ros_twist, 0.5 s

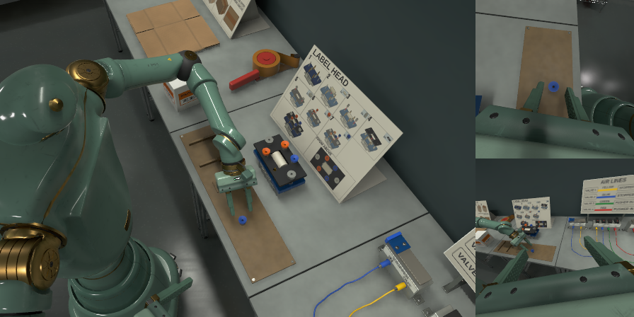R 416 -321 1262, 64 65 -41, 73 -68 6, 110. L 465 66 918, 17 -55 -82, -96 -29 -1, 42. Base. Camera 473 -530 2000, -2 58 -81, 100 3 0

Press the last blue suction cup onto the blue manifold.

right_twist: {linear: {x: 0.000, y: 0.000, z: 0.000}, angular: {x: 0.00, y: 0.00, z: 0.00}}
right_gripper: {position: 0.110}
left_twist: {linear: {x: 0.004, y: -0.016, z: -0.054}, angular: {x: 0.00, y: 0.00, z: 0.00}}
left_gripper: {position: 0.042}
cmd_vel: {linear: {x: 0.000, y: 0.000}, angular: {z: 0.000}}
